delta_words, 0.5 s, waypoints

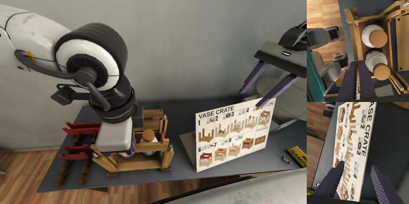R 354 252 272, 0 100 0, -27 0 96, 60. L -65 310 120, 0 100 -1, -8 1 100, 7. Base. Head -12 46. Camera 580, 0 72 69, 100 0 0

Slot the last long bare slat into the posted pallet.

R right 0 L down 104 close 7
